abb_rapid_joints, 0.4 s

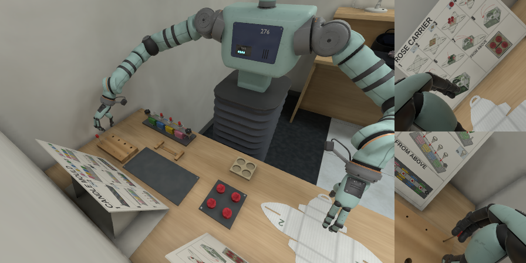R joints 32 68 -44 73 69 -43 41, 524 -506 915, 1 0 -100, 98 -21 1, 28, tips 13 19 104, 21 59 105, 6 60 105. L joints 9 61 -8 108 68 -76 46, 450 400 982, 0 0 -100, -100 0 0, 81, tips 13 10 103, 18 -89 104, 3 -89 105. Torso joints 359. Base. Camera 813 236 1467, -60 -43 -67, -56 83 -3
T_ROB_R: MoveAbsJ [31.6,68.1,-44.0,72.7,69.5,-43.1,41.5], vmax, fine, tool0;
T_ROB_R: g_MoveTo 27.7;
T_ROB_R: Set_thumb [12.6,19.2,104.0];
T_ROB_R: Set_index [20.6,59.4,105.2];
T_ROB_R: Set_middle [5.7,59.7,105.1];
T_ROB_L: MoveAbsJ [8.6,60.6,-8.3,108.2,68.3,-75.6,46.3], vmax, fine, tool0;
T_ROB_L: g_MoveTo 80.6;
T_ROB_L: Set_thumb [12.7,10.3,103.3];
T_ROB_L: Set_index [17.8,-89.0,104.3];
T_ROB_L: Set_middle [3.4,-89.5,105.3];
Set_torso [358.8];
Set_base [0.0,0.0,0.0];

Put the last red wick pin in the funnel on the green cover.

T_ROB_R: MoveAbsJ [42.1,57.4,-44.8,48.3,76.5,-43.8,27.8], vmax, fine, tool0;
T_ROB_R: g_MoveTo 27.9;
T_ROB_R: Set_thumb [12.7,19.0,104.1];
T_ROB_R: Set_index [20.5,59.9,105.2];
T_ROB_R: Set_middle [5.6,59.7,105.1];
T_ROB_L: MoveAbsJ [8.4,60.7,-8.2,108.5,68.3,-75.5,46.3], vmax, fine, tool0;
